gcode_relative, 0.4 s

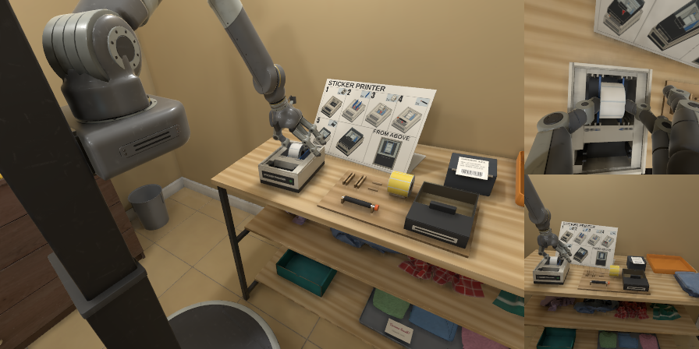R 632 10 104, 32 -8 -94, 16 -98 13, 35, tips 0 -29 175, 30 94 176, 0 29 177, -30 96 176. Base. Camera -122 -580 572, 59 62 -52, 67 -73 -11

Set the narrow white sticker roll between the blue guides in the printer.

G91 G1 X-0.6 Y0.3 Z-9.8 A-0.2 B-0.4 C0.0 S20.0
